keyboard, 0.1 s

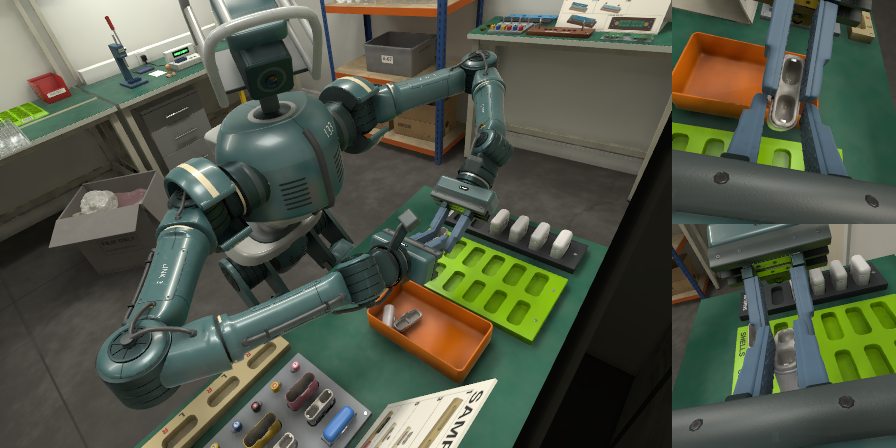R 107 492 520, 65 34 68, 72 -1 -69, 17. L 120 513 534, -59 51 -62, -72 1 69, 29. Base. Camera 643, -10 63 77, 99 15 0

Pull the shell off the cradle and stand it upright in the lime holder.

R> x17
